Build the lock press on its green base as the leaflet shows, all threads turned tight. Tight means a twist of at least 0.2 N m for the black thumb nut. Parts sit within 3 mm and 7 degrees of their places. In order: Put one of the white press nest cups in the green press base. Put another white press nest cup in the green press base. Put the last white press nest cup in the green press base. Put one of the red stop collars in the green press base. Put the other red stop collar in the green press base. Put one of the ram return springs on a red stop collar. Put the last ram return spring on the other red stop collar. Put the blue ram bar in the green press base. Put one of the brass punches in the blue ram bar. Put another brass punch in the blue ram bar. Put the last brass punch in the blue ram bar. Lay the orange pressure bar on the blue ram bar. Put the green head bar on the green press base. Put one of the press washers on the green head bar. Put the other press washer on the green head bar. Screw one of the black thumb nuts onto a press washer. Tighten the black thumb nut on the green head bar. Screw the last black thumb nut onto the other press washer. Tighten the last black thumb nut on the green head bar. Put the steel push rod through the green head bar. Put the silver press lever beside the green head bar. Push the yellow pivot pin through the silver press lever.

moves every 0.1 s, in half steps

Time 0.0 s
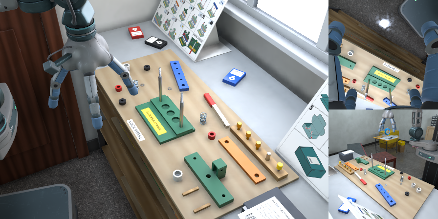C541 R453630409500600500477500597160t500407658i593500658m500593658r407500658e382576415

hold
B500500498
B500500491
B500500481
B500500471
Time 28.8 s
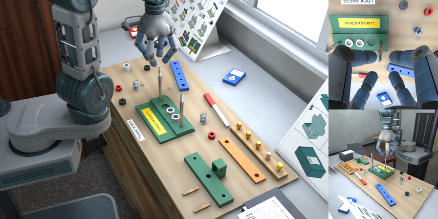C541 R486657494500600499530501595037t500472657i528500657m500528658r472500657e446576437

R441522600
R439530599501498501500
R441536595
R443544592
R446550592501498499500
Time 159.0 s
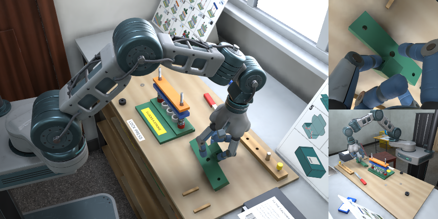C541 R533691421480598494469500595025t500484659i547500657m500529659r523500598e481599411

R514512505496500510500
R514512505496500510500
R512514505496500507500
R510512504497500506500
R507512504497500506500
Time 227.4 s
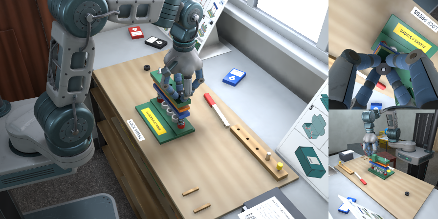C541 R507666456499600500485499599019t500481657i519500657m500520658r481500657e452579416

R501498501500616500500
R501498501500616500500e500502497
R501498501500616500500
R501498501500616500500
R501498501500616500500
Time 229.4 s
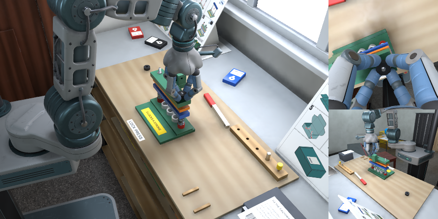C541 R507666457500600500433500426019t500481657i519500657m500520657r480500657e451577419

Rt500507497i488500494m500487494r512500495
Rt500506497i490500495m500489495r510500495
hold
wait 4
R500496500499496499500t500503499i495500498m500494498r505500498
R500496500500486500500t500500501i499500500m500499500r500500501
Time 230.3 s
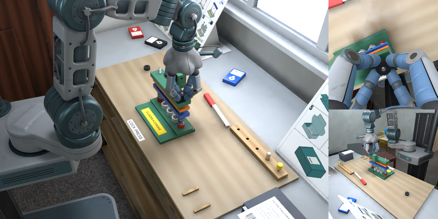C541 R507666457500600499433500425021t500481657i520500657m500521658r480500657e451577419

R500498500500448500500t500498500i502500500m500502500r498500500
R500498500500410500500t500496499i504500499m500504499r496500499
R500500500500390500500r497500499
R500500500500384500500
R500500500500384500500i501500500
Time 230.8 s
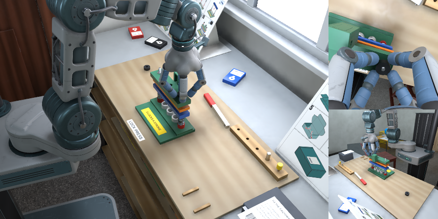C541 R507666457501600500511499401029t500476657i524500657m500525657r476500657e451578418

R499500499500384500500t500499500
R499500499500384500500
R500500500500384500500r499500500
R500500500500386500500i501500500
R500500500500386500500
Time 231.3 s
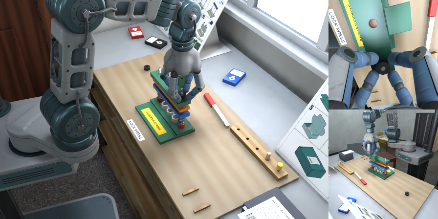C541 R507666456501600501591499459030t500476657i525500657m500525657r475500657e450578417

R500500500500384500500
R500500500499384501500
R501500499499384501500e505508494
R500500500500384500500
R500500500500384500500
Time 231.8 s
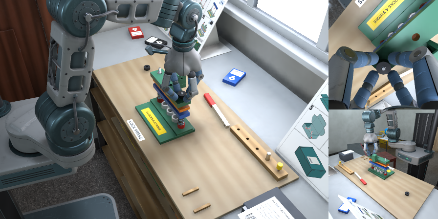C541 R507666456500600501582499558030t500476657i525500657m500525657r475500657e451579416

R500500503500384500500
R501500501500386500500
R499500499500386500500
R499500499500384500500
R500500500500384500500
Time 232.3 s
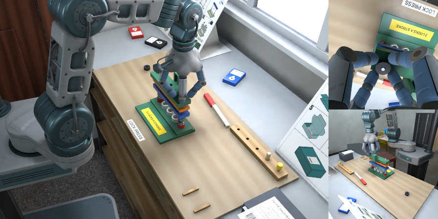C541 R507666457499600500492499600030t500476657i525500657m500525657r475500657e452579416

R501498501500384500500
R500500500500386500500
R500500500500384500500
R500500500500384500500
R500500500500384500500
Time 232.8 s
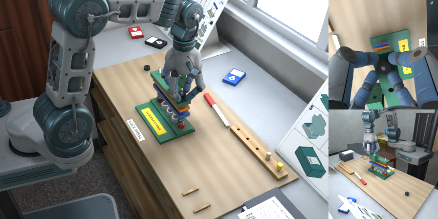C541 R507666457499600500410499543030t500476657i525500657m500525657r475500657e452580416

R500500500500386500500
R500500500500386500500
R500500500501392499500
R500500500501430499500
R499498499500472500500
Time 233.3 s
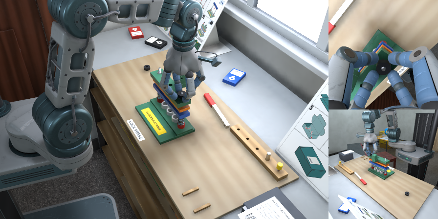C541 R507666457500600500407500464030t500476657i525500657m500525657r475500657e452580416

hold
R500500500
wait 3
R500502500
hold
hold
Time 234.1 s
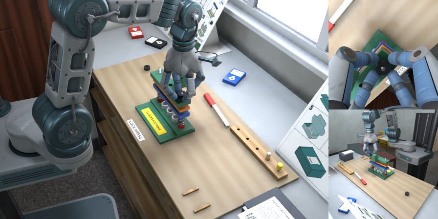C541 R507666456500600499407499463030t500476657i525500657m500525657r475500657e452580416

hold
R500500500500504500500t500503500i496500500m500496500r504500500
R500500500500514500500
R500500500499552499500t500503500m500495500r504500500e500506497
R500500500499590499500t500503500i496500500m500495500r504500500
R500500500500610500500t500503501i496500501m500501500r504500500
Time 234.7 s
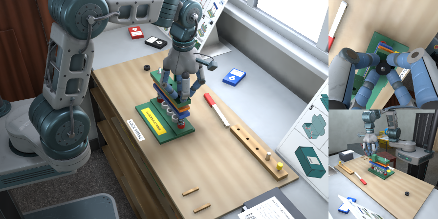C541 R507666456500600499400500497023t500479657i521500657m500521658r478500658e452581416

R501500501500616500500t500499501m500501500r500500499
R501500501500616500500t500501499i497500499m500494498r504500498
R500502500500616500500t500505497i491500495m500487495r509500496
R500500500500616500500t500509495i486500492m500483492r516500493
R500500500500616500500t500509496i485500492m500484492
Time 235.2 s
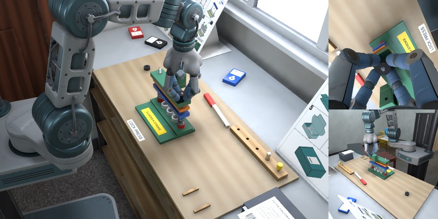C541 R507666456499600500447500585021t500480657i520500657m500520658r480500657e452580416

R500500500500616500500
R500500500500616500500i486500493
R501500501500616500500
R501500501500616500500e500502497
R500500500500616500500
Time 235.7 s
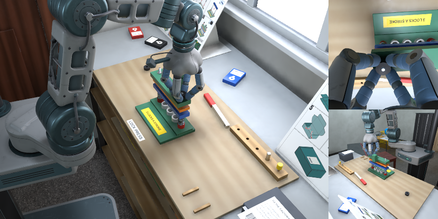C541 R507667457499600501546500589020t500480657i520500657m500519657r480500657e452579416

R500498500500616500500
R501500501500616500500
R501500501500616500500
R500500500500616500500
R501500501500616500500
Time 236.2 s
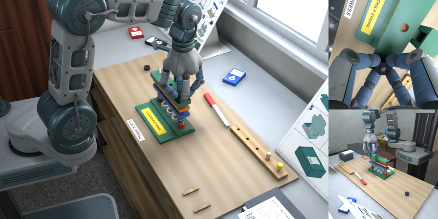C541 R507667457500600501600500505020t500480657i520500657m500520657r480500657e451578417

R500500500500616500500
R500500500500616500500
R501500501500616500500e500500497
R500500500500616500500
R500500500501616499500i487500493m501484492r515500492
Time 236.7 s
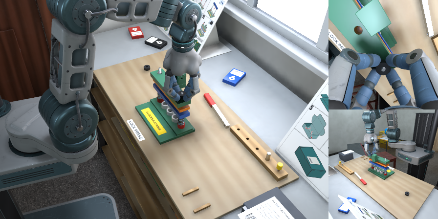C541 R507667457501600500555500417020t500480657i520500657m500520657r480500657e451578417

R501500501500616500500
R500498500500616500500
R500500500500614500500
R500500500500616500500
R501500501500608500500
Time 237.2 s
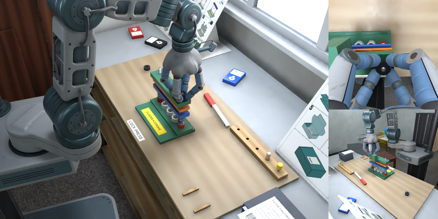C541 R507667457500600500457500410020t500480657i520500657m500520657r481500657e451577419

R501500501499570499500
R500498500499528499500
hold
Rt500506497i489499495m501486493r513499494
Rt500504498i492499496m501489495r511499495
Rm501488495
Ri492499496m501488495r511499495
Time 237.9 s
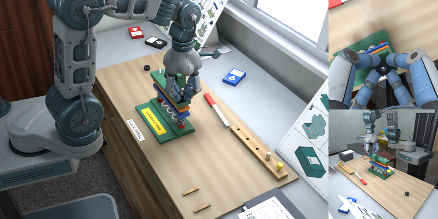C541 R507667457501600499431500428021t500480657i520500657m500520658r480500657e450577420

Ri491499496m501488494r511499495
Ri491499496m501488494r511499495
Ri491499496m501488494r511499495
Rm501488495r511499495
Ri492499497m502488495r511499495
Ri492499497m502488495r511499495
R503498500500498500500t500502499i496500498m501494497r506500497
R503498500500494500500t500500499i500500499m500500499r500500499
R500498500500468500500t500498500i502500500m500502500r498500500
R500498500500428500500t500497500i503500500m500503500r497500500e502504489
R500500500500396500500r498500500
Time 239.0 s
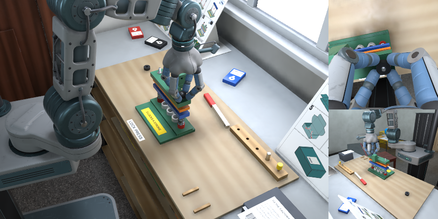C541 R507666457501600499460499408026t500477656i523500657m500523658r477500657e451577419

R500500497501386501500t500499500
R500500500501384501500
R500500500500384500500m500501500
R500500500500384500500t500499501i501500500r499500500
R500500500500384500500m500501500
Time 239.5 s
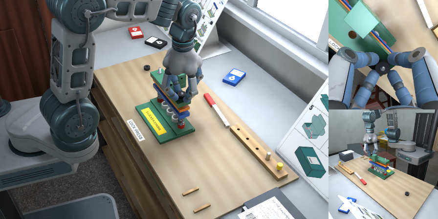C541 R507666457501600500559500419029t500476657i524500657m500524658r476500657e451578417

R500500500500384500500i501500500
R500500500500384500500t500499500r499500500
R500500500500384500500
R500500500500384500500
R500500500500384500500
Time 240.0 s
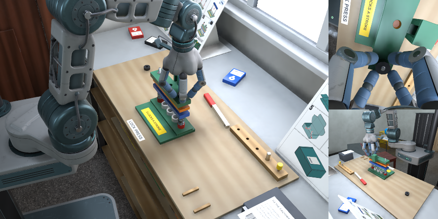C541 R507666456500600501600499510030t500475657i525500657m500525658r475500657e451578417

R500500500500384500500
R500500500500386500500
R500500500500386500500e504508496
R500500500500384500500
R500500500500384500500
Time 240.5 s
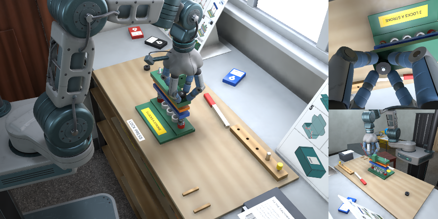C541 R507666456500600501542499591030t500475657i525500657m500525658r475500657e452579416

R500500500500384500500
R500500500500384500500
R500500500500384500500
R500500500499384499500
R500500500499384499500
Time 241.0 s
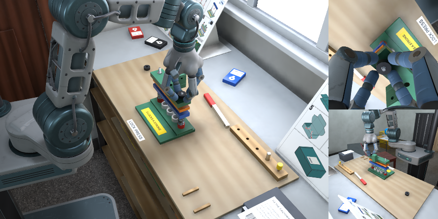C541 R507666456499600500443500582030t500475657i525500657m500525658r475500657e452580416

R500500500500384500500
R500500500500384500500
R499500501500384500500
R499498501500386500500
R500500500500386500500
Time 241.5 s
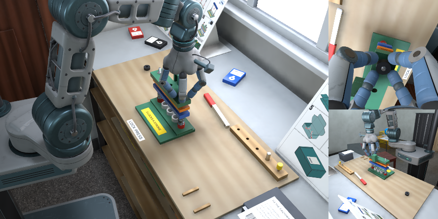C541 R507666457499600499400499493030t500475657i525500657m500525658r475500657e452580416

R501500499500410500500
R500500500500452500500
hold
R500500500
hold
Rt500505500i496500500m500494499r504500500
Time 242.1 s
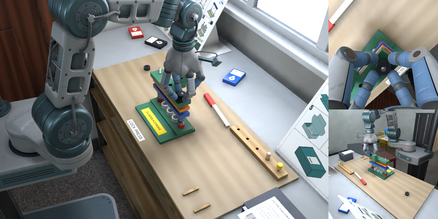C541 R507666457500600499407499463030t500475657i525500657m500525658r475500657e452580416

R500500500500504500500
R500500500500514500500t500505500i496500500m500495500r504500500
R500500500500548500500t500505500i495500500m500501500r504500500e500506494
R500500500500584500500t500499500i495500500r500500501
R499500499500602500500t500503499i495500498m500492497r505500498
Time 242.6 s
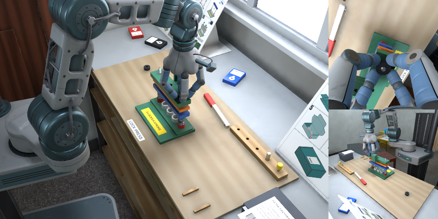C541 R507666456499600499400500504024t500479658i520500658m500522658r478500658e452581416

R500500500500606500500t500507496i490500494m500487494r511500494
R501500501500608500500t500511495i486500492m500483493r516500492
R501500501500608500500m500485493
R500498500500606500500r514500493
R500498500500606500500
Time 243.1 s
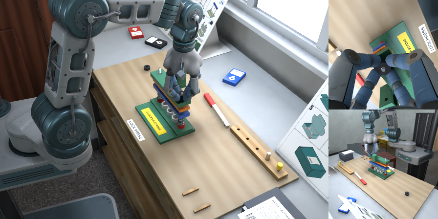C541 R507667456499600500445499584020t500481657i519500657m500520657r480500657e452580416

R501500501500606500500
R501500501500608500500
R501498501500608500500
R501498501500606500500
R501500501500606500500
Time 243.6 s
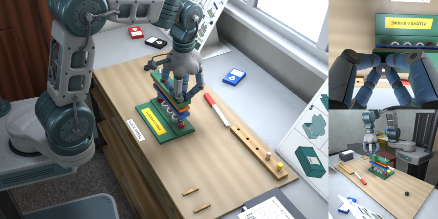C541 R507667456499600501537500593020t500481657i519500657m500520657r480500657e452579416

R501500501500606500500e500502497
R501498501500608500500
R501498501500604500500
R501500501500586500500
R503498500500568500500
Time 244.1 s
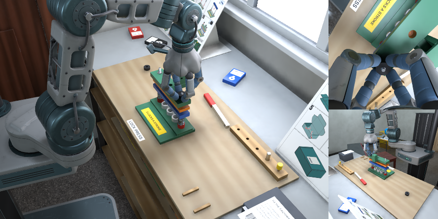C541 R507667457500600501595500532019t500481657i519500657m500520657r480500657e451579416

R503498500500558500500
R503498500500554500500
R503498500500554500500
R503498500500556500500
R503498500500556500500
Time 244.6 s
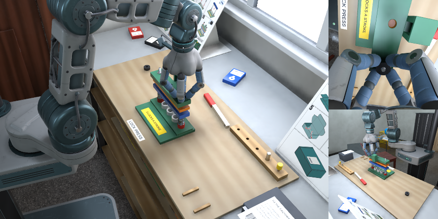C541 R507667457500600501599500483020t500481657i519500657m500520657r480500657e451578417

R503498500500554500500
R503498500501554499500
R501498499501556499500
R501498499500556500500
R503498500500554500500
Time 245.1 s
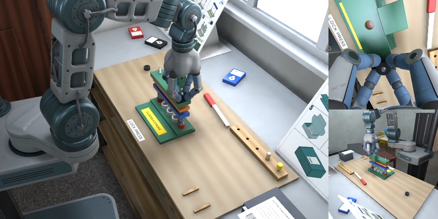C541 R507667457500600501579500439020t500481657i519500657m500520657r480500657e451578417

R501498499500554500500e501504499
R501498499499556499500
R501498499500556500500t500509496i487499493r514499493
R501498499500556500500i486499493r514499493
R501498499500556500500i487499493r514499493
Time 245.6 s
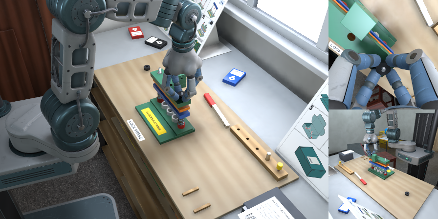C541 R507667457501600500541500409020t500481657i519500657m500520657r480500657e451578418

R501498499500554500500i487499493r514499493
R501498499500542500500i487498493r514498493
R500498500500528500500i487498493r514498493
R500500500500496500500i487498493r514498493
Ri487498493r514498493
